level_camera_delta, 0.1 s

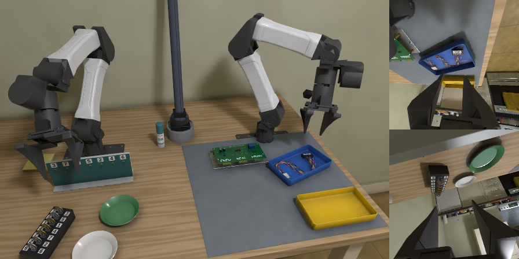R -337 517 546, 23 65 -72, 97 -9 23, 75. L 370 546 758, -11 88 -45, 98 2 -20, 44. Camera 650, 0 58 82, 100 0 0

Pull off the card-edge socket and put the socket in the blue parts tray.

done
